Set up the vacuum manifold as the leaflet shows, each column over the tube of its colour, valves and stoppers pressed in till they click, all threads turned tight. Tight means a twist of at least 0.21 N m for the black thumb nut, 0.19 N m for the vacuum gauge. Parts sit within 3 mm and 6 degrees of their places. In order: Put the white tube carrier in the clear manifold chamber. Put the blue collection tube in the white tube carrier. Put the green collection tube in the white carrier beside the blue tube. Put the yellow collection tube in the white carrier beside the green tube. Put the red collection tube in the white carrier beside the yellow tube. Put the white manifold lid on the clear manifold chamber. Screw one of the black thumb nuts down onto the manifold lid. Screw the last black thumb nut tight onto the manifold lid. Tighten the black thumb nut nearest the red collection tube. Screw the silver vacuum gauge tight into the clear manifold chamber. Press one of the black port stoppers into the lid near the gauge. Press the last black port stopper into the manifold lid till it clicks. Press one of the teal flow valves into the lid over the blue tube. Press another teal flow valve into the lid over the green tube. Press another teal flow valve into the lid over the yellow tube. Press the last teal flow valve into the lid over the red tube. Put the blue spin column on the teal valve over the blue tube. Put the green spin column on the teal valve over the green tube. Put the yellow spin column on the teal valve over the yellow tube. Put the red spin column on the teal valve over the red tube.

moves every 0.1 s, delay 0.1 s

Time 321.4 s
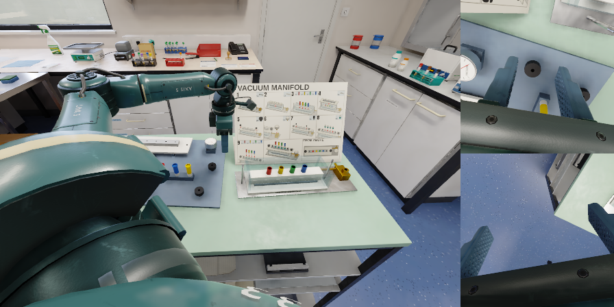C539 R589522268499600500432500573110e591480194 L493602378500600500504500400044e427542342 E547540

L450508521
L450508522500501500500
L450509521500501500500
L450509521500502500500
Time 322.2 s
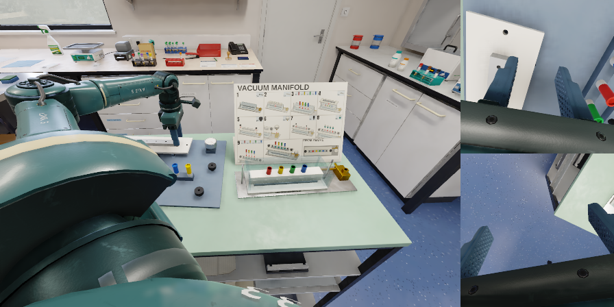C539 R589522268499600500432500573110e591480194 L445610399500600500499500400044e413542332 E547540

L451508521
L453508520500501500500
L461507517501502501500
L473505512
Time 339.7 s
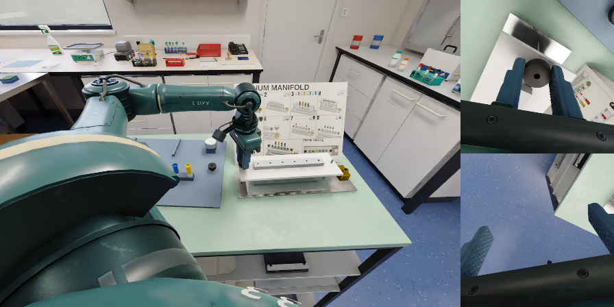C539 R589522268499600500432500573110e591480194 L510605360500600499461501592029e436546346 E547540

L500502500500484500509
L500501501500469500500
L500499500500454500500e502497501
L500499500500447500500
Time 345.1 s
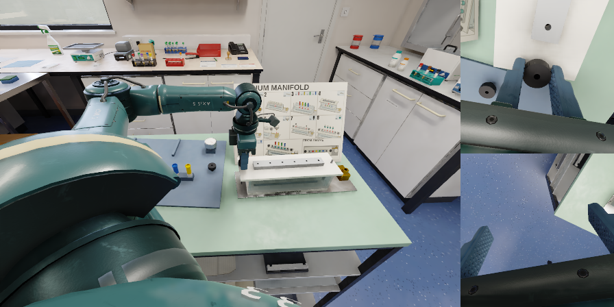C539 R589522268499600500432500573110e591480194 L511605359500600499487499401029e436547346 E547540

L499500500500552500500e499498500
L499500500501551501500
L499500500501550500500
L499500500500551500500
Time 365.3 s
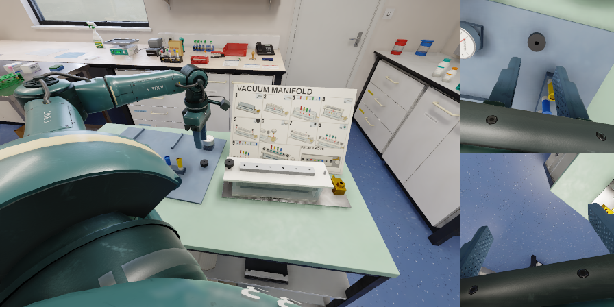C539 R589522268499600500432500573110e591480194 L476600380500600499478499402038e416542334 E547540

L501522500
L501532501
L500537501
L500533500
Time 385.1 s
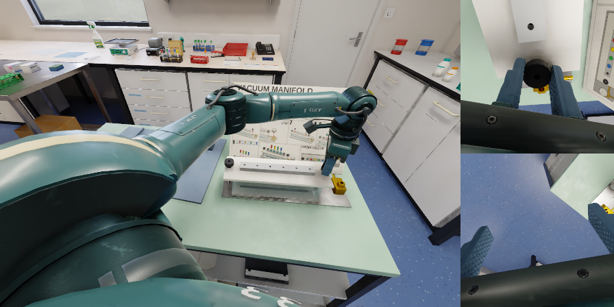C539 R589521268499600500432500573110e590480194 L573605352500600500543500590028e498550344 E547540

L500500499500550500500
L500500499500553500500
L500500499500551501500
L500500499500552501500
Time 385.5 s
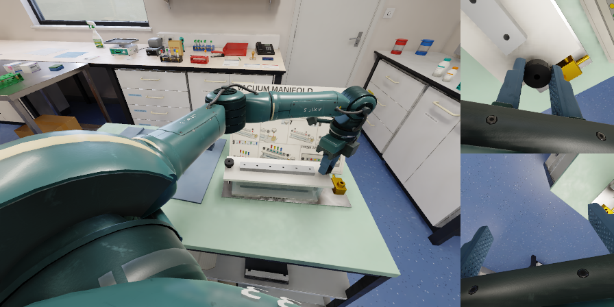C539 R589521268499600500432500573110e590480194 L573605352500600499592500538028e498550344 E547540

L500500499500552500500
L500500499500553500500
L500500499500552501500
L500500499500551501500
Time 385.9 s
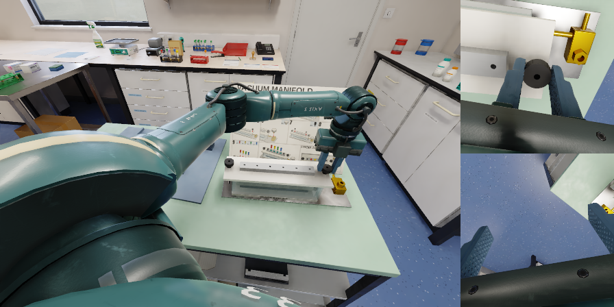C539 R589521268499600500432500573110e590480194 L573605352500600499596500471028e498549344 E547540

L500500499500552500500
L499500499500552500500
L499500499500551500500
L499500499500552500500
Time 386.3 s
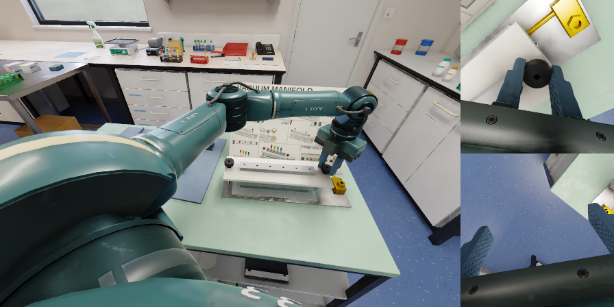C539 R589521268499600500432500573110e590480194 L573605352500600499548499412028e498549344 E547540

L499500499500552500500
L499500499500552500500
L499500499500551500500
L499500499500552500500
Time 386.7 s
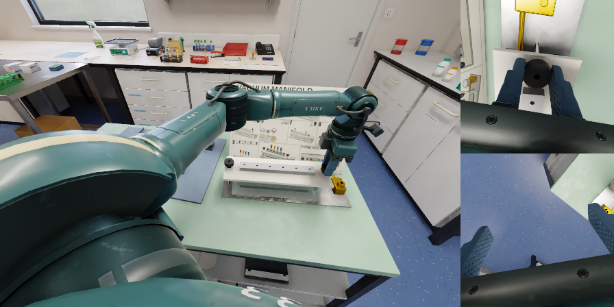C539 R589521268499600500432500573110e590480194 L573605352500600499462499407028e498548344 E547540

L499500499500552500500
L499500500500551500500
L499500500500552500500
L499500500500552500500
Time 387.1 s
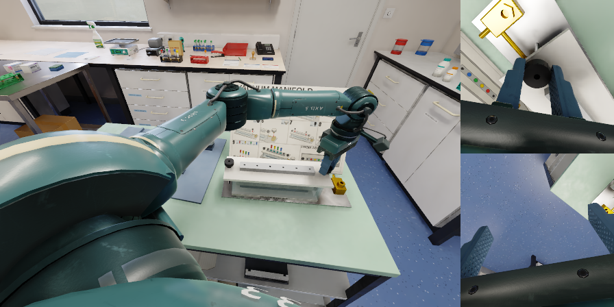C539 R589521268499600500432500573110e590480194 L573605352500600499408499461028e498548344 E547540

L499500500500551500500
L499500500500551500500
L500500500500551500500
L500500500500551500500
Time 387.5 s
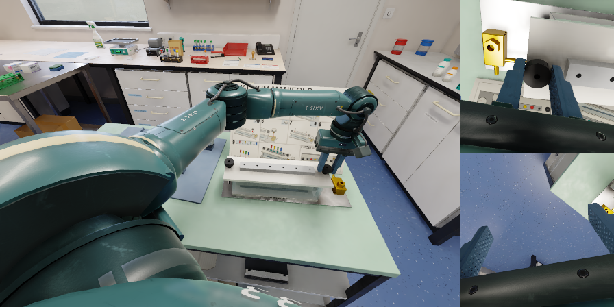C539 R589521268499600500432500573110e590480194 L573605352499600499404500529028e498547344 E547540

L500500500500551500500
L500500500500551500500
L500500500500539500500
L500500500500519500500
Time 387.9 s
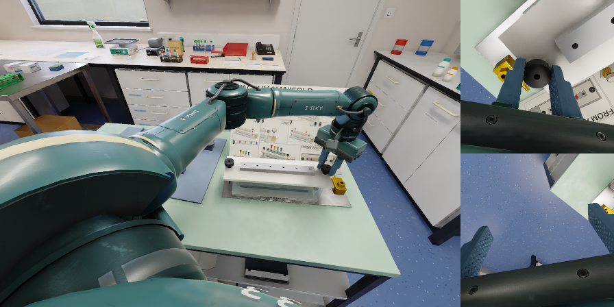C539 R589521268499600500432500573110e590480194 L573605352499600499452500588028e498547345 E547540

hold
hold
L500500500500493500510
L500500500500484500500
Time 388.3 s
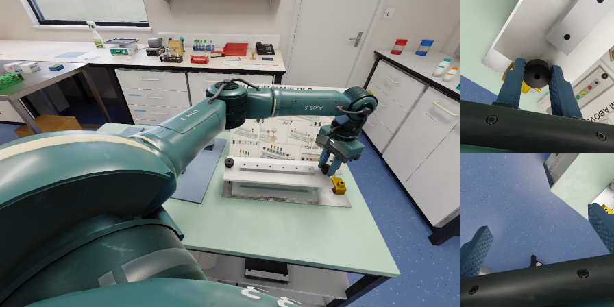C539 R589521268499600500432500573110e590480194 L573605352499600499467500595028e498547345 E547540

L500500500500468500500
L500500500500453500500
L500500500500447500500
L500500500500447500500
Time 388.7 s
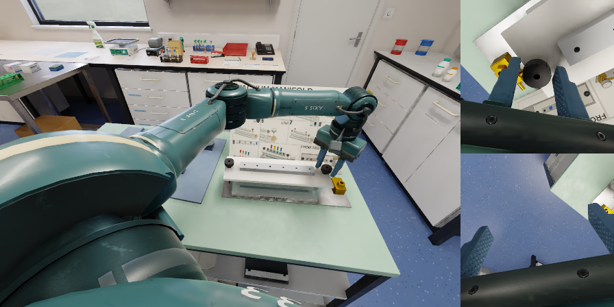C539 R589521268499600500432500573110e590480194 L573605352499600499422500562038e498547345 E547540

L500500500500446500500
L500500500500446500500
L500501500500446500500
L500501500500446500500
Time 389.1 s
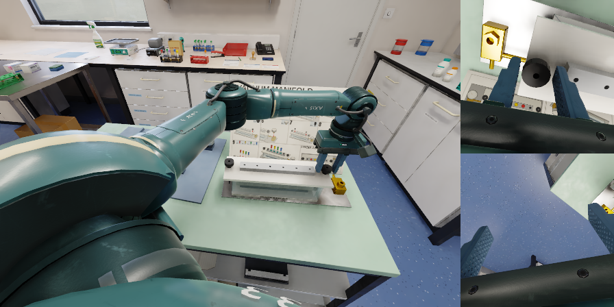C539 R589521268499600500432500573110e590480194 L573605352499600499400499495038e498548345 E547540

L500500500500446500500
L500499500500446500500
L500500500501446500500
L500500500501446500500e500498500
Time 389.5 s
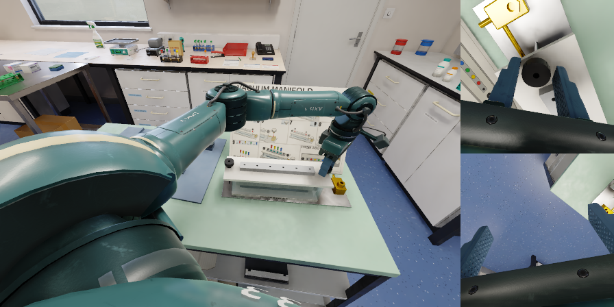C539 R589521268499600500432500573110e590480194 L573605352500600499445499417038e498549344 E547540

L500500500500447500500
L500500500500446500500
L500500500500445500500
L501500500500446500500
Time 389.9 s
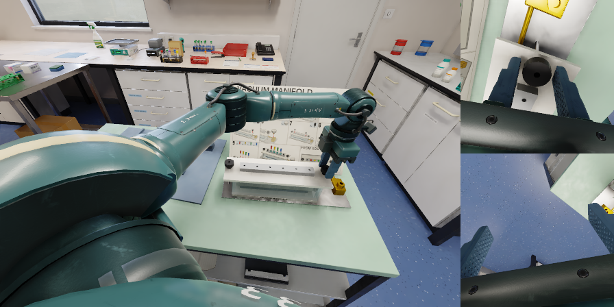C539 R589522268499600500432500573110e591480194 L573606352499600499514499401038e498549344 E547540

L500500500500446500500
L500500500500447500500
L500500500500446500500
L500500500500446500500
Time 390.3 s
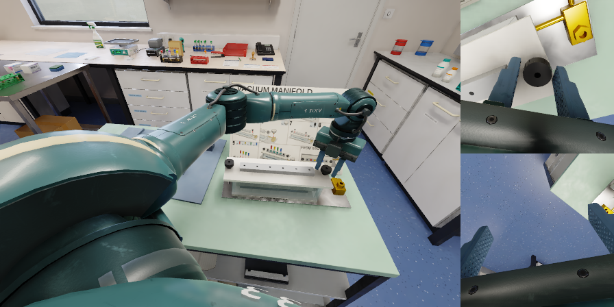C539 R589522268499600500432500573110e591480194 L573606352500600499587500451038e498550344 E547540

L500500500500445500500
L500500500500446500500
L500500500500446500500
L500500500500447500500
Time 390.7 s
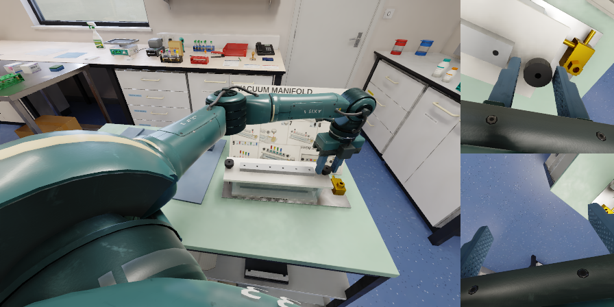C539 R589522268499600500432500573110e591480194 L573606352500600499595500532038e498551344 E547540

L500500500500446500500
L500500500500450501500
L500500500500470501500
L500500500500490500500
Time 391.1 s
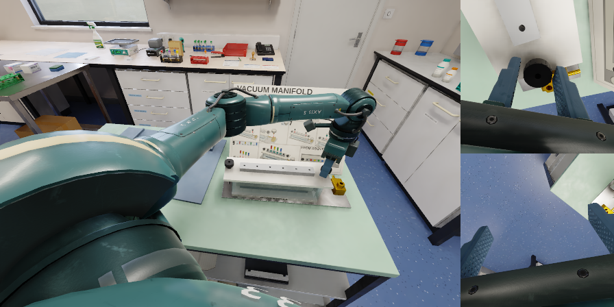C539 R589522268499600500432500573110e591480194 L573606352499600499547501588038e498552344 E547540

hold
hold
L500500500500500500462
hold
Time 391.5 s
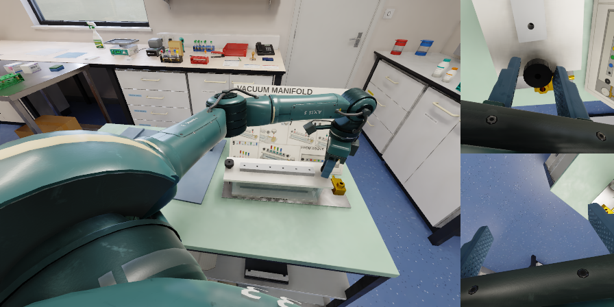C539 R589522268499600500432500573110e591480194 L573606352500600499544501590038e498552344 E547540

hold
hold
L500500499500504500500
L500500499500523500500
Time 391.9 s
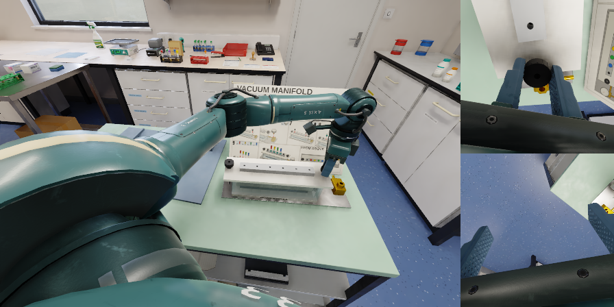C539 R589522268499600500432500573110e590480194 L573606352500600499544501590028e498552344 E547540

L500500499500544500500
L500500499500551500500
L500500499500552500500
L500500499500551500500
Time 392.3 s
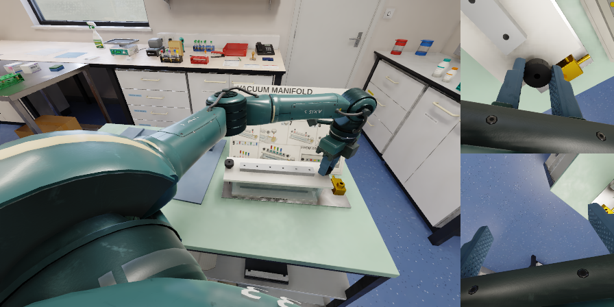C539 R589522268499600500432500573110e591480194 L573606352500600500593500537028e498551344 E547540

L499500499500551500500
L499500499500551500500
L499500499500552500500
L499500499500552500500
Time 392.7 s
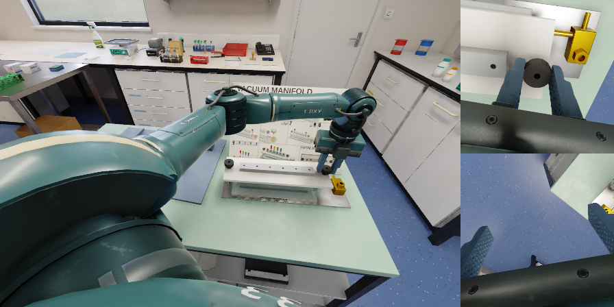C539 R589522268499600500432500573110e590480194 L573606352500600500592500461028e498550344 E547540

L499500499500551500500
L499500499500551500500
L499500499500552500500
L499500499500552501500
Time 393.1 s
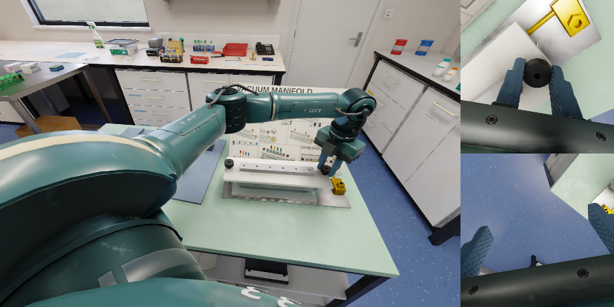C539 R589522268499600500432500573110e590480194 L573606352500600499547499411028e498550344 E547540

L499500500500551501500
L499500500500552500500
L499500500500551500500
L499500500500551500500
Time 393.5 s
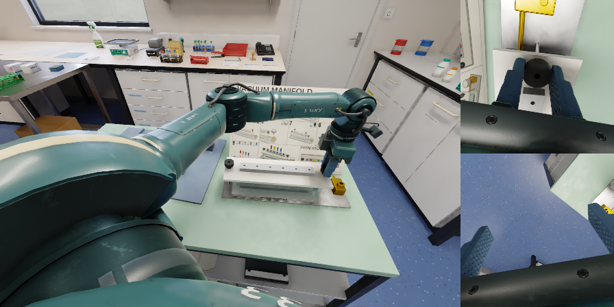C539 R589522268499600500432500573110e590480194 L573606352500600499471499404028e498549344 E547540

L499500500500551500500
L499500500500551500500
L499500500500550500500
L499500500500550500500
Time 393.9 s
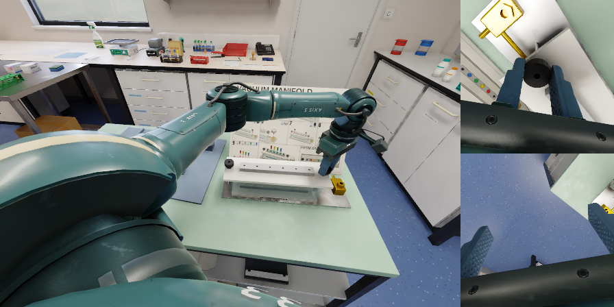C539 R589522268499600500432500573110e590480194 L573606352500600499408500461028e498548344 E547540

L499500500500551500500
L499500500500551500500
L500500500500552500500
L500500500500552500500
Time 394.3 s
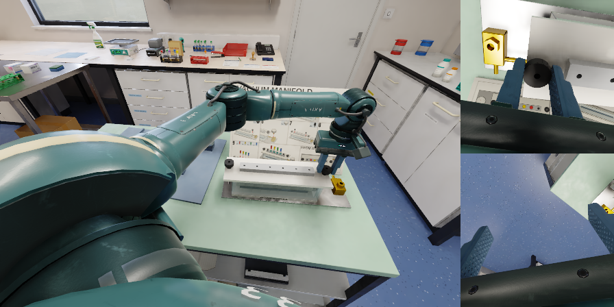C539 R589522268499600500432500573110e590480194 L573606352500600499404500528028e498548344 E547540

L500500500500550500500
L500500500500551500500
L500500500500548500500
L500500500500530500500
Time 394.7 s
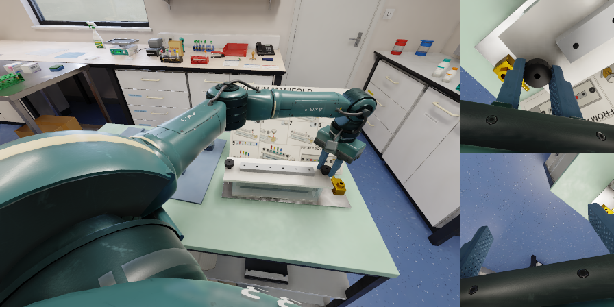C539 R589522268499600500432500573110e591480194 L573606352500600499451500587028e498548344 E547540

hold
hold
L500500500500500500500
L500500500500499500510
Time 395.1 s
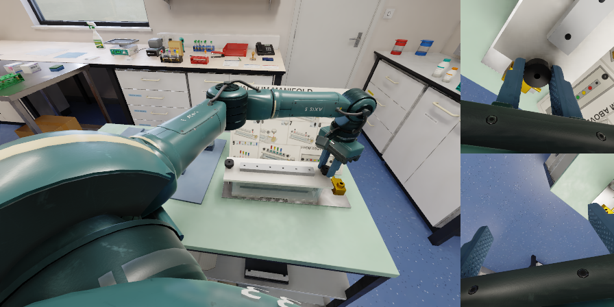C539 R589522268499600500432500573110e591480194 L573606352500600499467501594028e498548344 E547540

L500500500500493500500
L500500500500485500500
L500500500500471500500
L500500500500457500500
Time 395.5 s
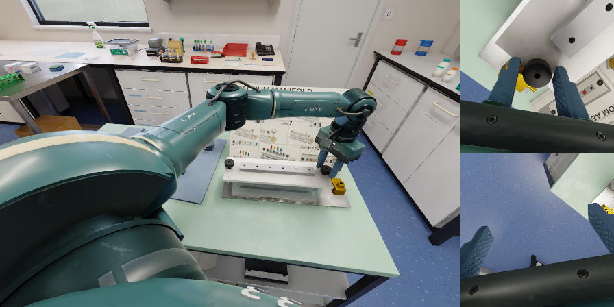C539 R589522268499600500432500573110e591480194 L573606352500600499451500587038e498548344 E547540

L500500500500451500500
L500500500500450500500
L500500500500450500500
L500500500500449500500
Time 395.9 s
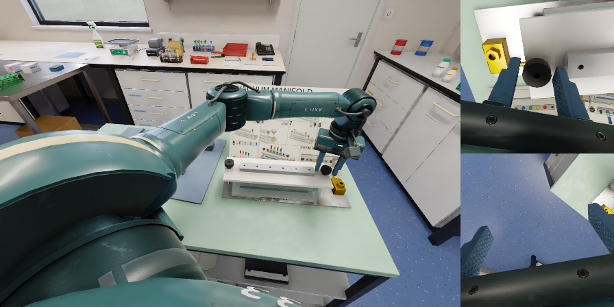C539 R589522268499600500432500573110e591480194 L573606352500600499402500522038e498548344 E547540

L500500500500450500500
L500500500500451500500
L500500500500451500500
L500500500500450500500
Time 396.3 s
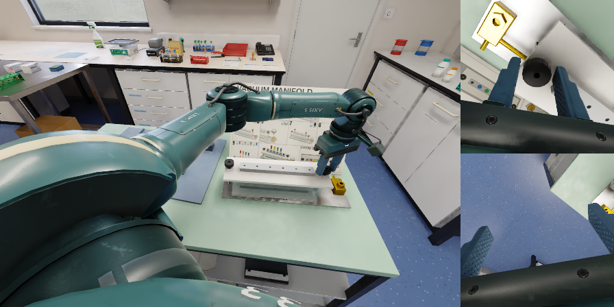C539 R589522268499600500432500573110e591480194 L573606352500600499414499448038e498549344 E547540

L500500500500450500500
L500500500500450500500e500499500
L500501500500450500500
L500501500501451500500
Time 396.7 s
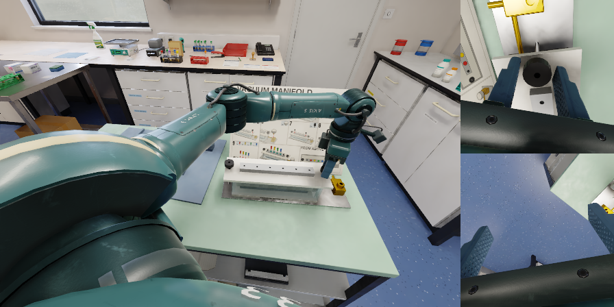C539 R589523268499600500432500573110e591480194 L573607352500600499474499403038e498550344 E547540

L500500500500450500500
L500499499500450500500
L500500500500450500500
L500500500500450500500
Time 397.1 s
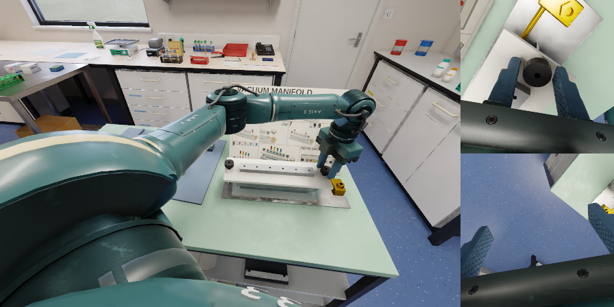C539 R589523268499600500432500573110e591480194 L573607352500600499548499412038e498550344 E547540

L500500500500450500500
L500500500500450500500
L500500500500449500500
L500500500500450500500
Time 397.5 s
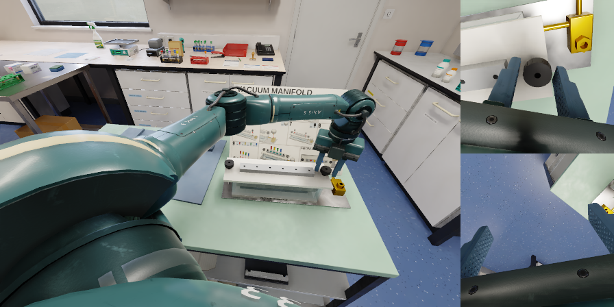C539 R589523268499600500432500573110e591480194 L573607352500600499596500471038e498551344 E547540

L500500500500450500500
L500500500500454500500e501497501
L500500500500471500500
hold
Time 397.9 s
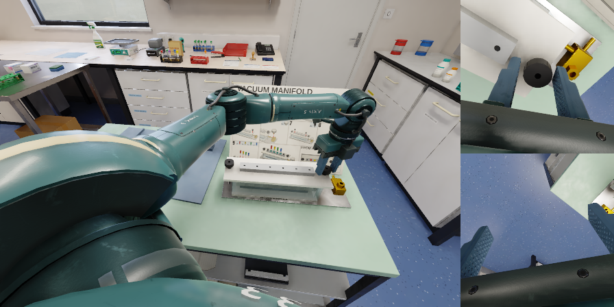C539 R589522268499600500432500573110e591479194 L573606352500600500595500530038e498550344 E547540

hold
hold
L500501500500500500462
hold
hold
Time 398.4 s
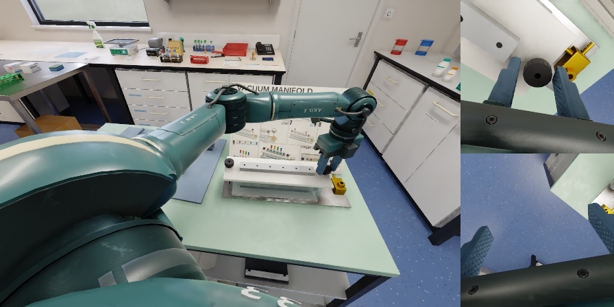C539 R589521268499600500432500573110e590480194 L573606352500600499594500533032e498550344 E547540

hold
L499500500500504501500
L499500500500523501500
L499500499500544500500
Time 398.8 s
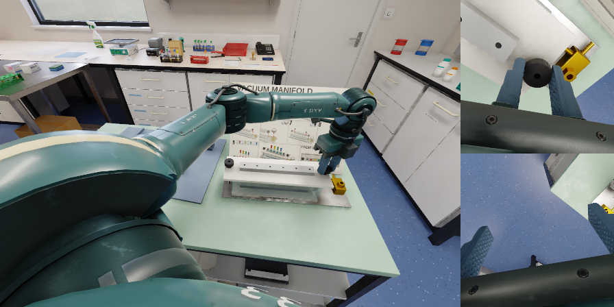C539 R589521268499600500432500573110e590480194 L573606352500600500597500526028e498550344 E547540

L499500499500551500500
L499500499500553500500
L499500499500553501500
L499500500500553501500
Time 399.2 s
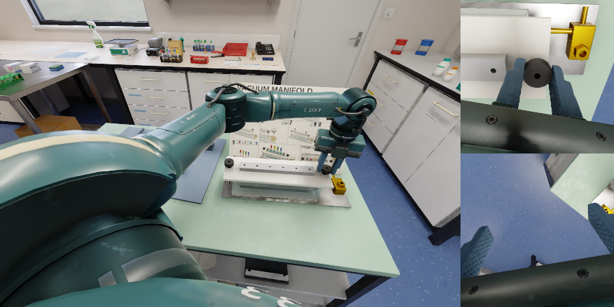C539 R589521268499600500432500573110e590480194 L573606352500600499587500451028e498549344 E547540

L499500500500552500500
L499500500500552500500
L498500500500552500500
L498500500500552500500
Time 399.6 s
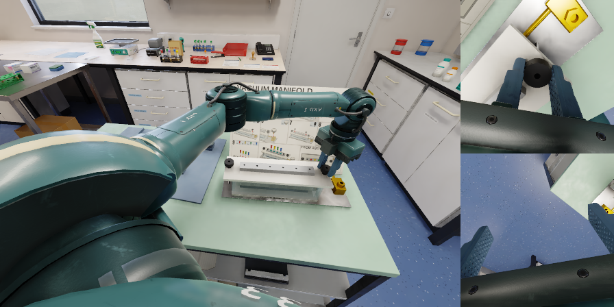C539 R589521268499600500432500573110e590480194 L573606352500600499535499406028e498549344 E547540

L498500500500552500500
L498500500500552500500
L498500500500552500500
L499500500501552500500
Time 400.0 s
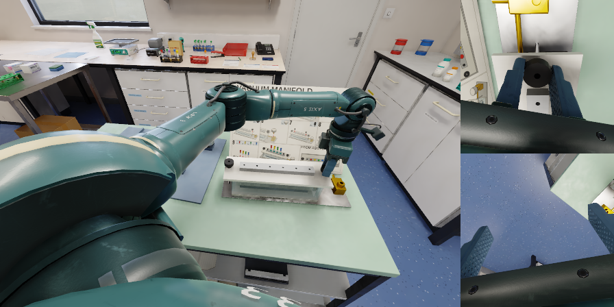C539 R589521268499600500432500573110e590480194 L573606352500600499458499409028e498548345 E547540

L499500500501552500500
L499500501500553500500
L499500501500553500500
L499500501500552500500
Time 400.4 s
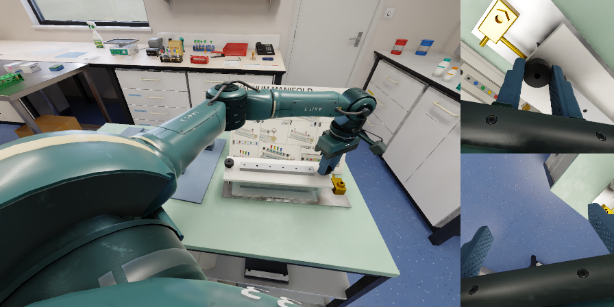C539 R589521268499600500432500573110e590480194 L573606352500600499403500477028e498548345 E547540

L499500501500552500500
L499500501500550500500
L499500501500531500500
hold
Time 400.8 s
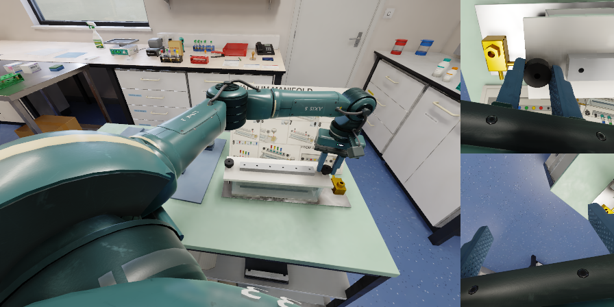C539 R589521268499600500432500573110e590480194 L573606352500600499409500542028e498547345 E547540

hold
hold
L499500500500501500510
L499500500500501500509
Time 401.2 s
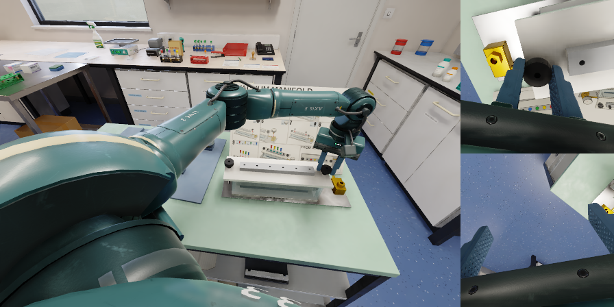C539 R589521268499600500432500573110e590480194 L573606352500600499413500550029e498547344 E547540

hold
hold
L500494500
L499484500500499500500
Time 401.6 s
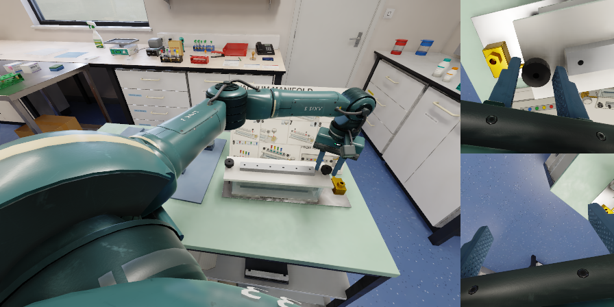C539 R589521268499600500432500573110e590480194 L573605352500600499414500551038e498547345 E547540

L495480501500489500500
L487482501500472500500
L480489502500460500500
L476496503500455500500
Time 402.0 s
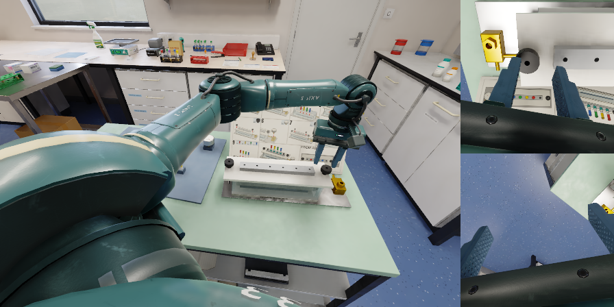C539 R589521268499600500432500573110e590480194 L569598352500600499403500524038e495544346 E547540

L475499503500454500500
L475500502500453501500
L475500502500453501500
L475500502500453500500
